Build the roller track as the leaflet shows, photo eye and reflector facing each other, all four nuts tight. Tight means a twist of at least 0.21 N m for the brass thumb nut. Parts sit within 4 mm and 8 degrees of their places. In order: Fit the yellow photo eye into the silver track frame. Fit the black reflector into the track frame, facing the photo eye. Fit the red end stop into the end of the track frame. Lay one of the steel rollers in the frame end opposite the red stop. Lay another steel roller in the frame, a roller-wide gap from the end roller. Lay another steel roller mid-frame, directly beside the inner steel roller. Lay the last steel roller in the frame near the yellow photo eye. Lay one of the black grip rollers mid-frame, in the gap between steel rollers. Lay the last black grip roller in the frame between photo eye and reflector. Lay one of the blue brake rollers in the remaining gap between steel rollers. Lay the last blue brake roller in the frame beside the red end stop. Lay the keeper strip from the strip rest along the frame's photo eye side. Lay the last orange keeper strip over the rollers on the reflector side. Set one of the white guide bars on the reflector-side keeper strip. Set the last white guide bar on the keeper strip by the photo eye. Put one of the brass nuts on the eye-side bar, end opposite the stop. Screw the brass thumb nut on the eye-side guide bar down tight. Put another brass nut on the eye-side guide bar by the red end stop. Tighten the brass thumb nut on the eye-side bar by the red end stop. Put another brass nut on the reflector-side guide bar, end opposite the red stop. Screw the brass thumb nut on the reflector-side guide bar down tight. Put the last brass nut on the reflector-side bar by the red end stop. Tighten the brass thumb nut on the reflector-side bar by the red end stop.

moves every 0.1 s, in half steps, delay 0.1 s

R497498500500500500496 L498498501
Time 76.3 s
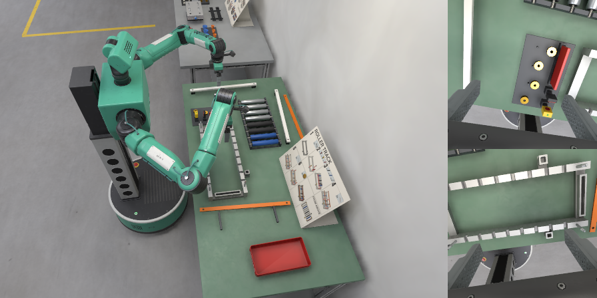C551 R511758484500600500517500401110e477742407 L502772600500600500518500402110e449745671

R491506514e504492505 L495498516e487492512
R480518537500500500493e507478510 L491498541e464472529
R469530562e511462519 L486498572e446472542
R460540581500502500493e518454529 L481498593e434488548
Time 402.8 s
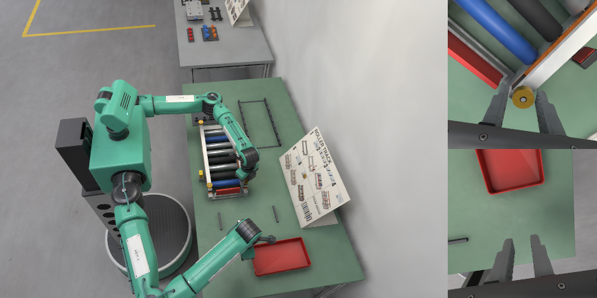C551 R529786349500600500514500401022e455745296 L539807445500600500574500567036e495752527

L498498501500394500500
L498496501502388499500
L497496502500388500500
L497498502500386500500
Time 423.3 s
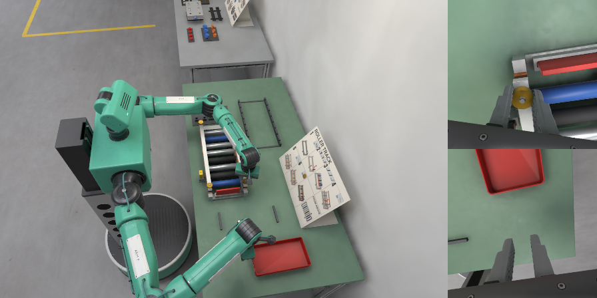C551 R529786349500600500514500401022e455745296 L539808445499600500402499522025e494754527

L497498502500536500500
L498498501500488500500
hold
hold
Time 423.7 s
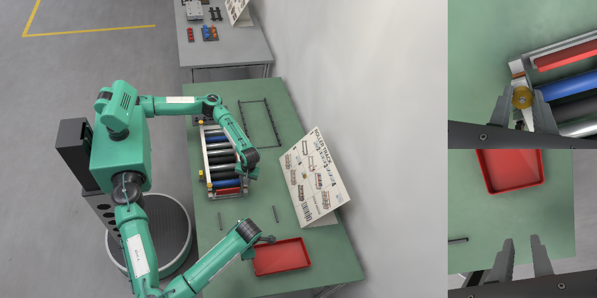C551 R529786349500600500514500401022e455745296 L539808445499600500405499530025e494755527

hold
hold
L497498502500496500514
L497498502500498500511
hold
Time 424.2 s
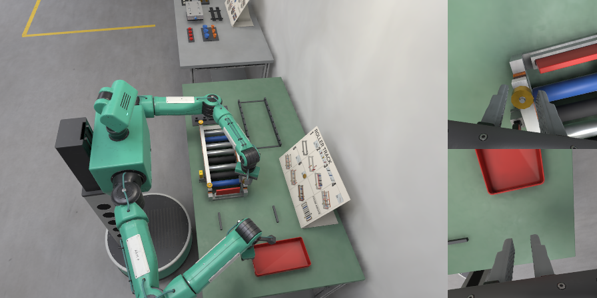C551 R529786349500600500514500401022e455745296 L539808445499600500404499529039e494755527

hold
L498492501
L498478501
L495458504
L490442510500502500503
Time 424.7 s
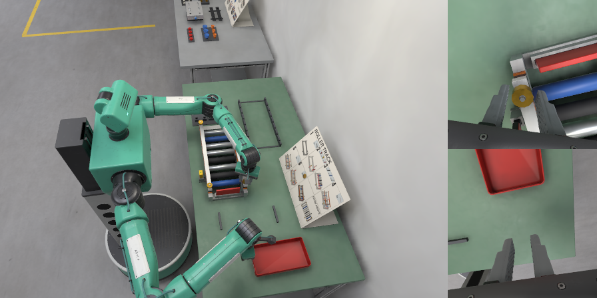C551 R529786349500600500514500401022e455745296 L539806445499600500404499529036e494754527

L482430520500502500511e499464518
L470426534e496460535
L463426544500500500509e491462546
L459428549
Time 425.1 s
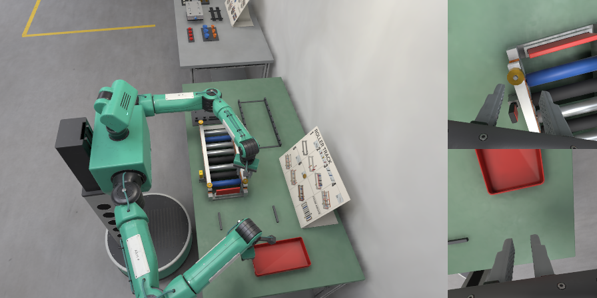C551 R529786349500600500514500401022e455745296 L536793449499600500404499529047e494747531

L463432544500500500504
L470448534
L480466524
L489482513
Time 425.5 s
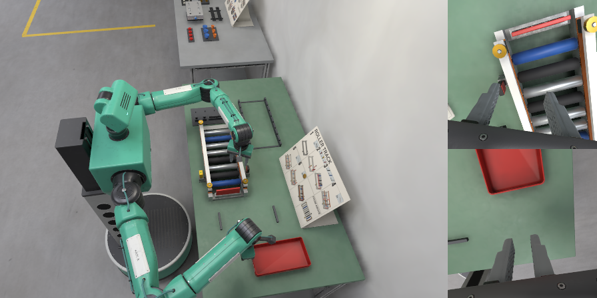C551 R529786349500600500514500401022e455745296 L529779458500600500404500530060e491740542

hold
hold
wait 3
L497500502
hold
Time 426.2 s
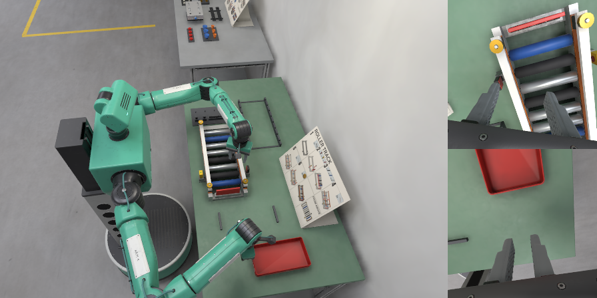C551 R529786349500600500514500401022e455745296 L528778459499600500404499530060e491740542

L498500501
hold
hold
hold
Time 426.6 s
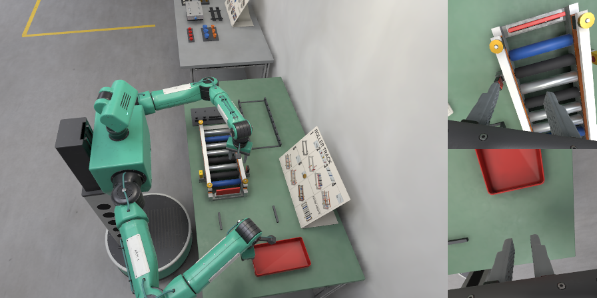C551 R529786349500600500514500401022e455745296 L528778459499600500404499530060e491740542

hold
hold
hold
hold
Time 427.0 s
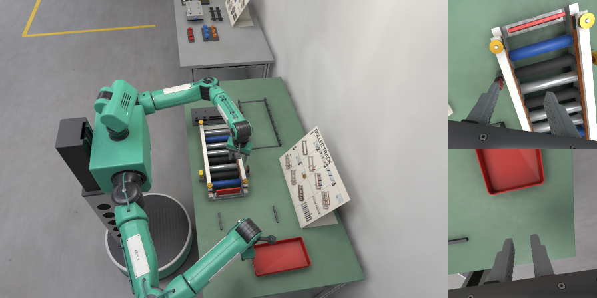C551 R529786349500600500514500401022e455745296 L528778459499600500404499530060e491740542

done
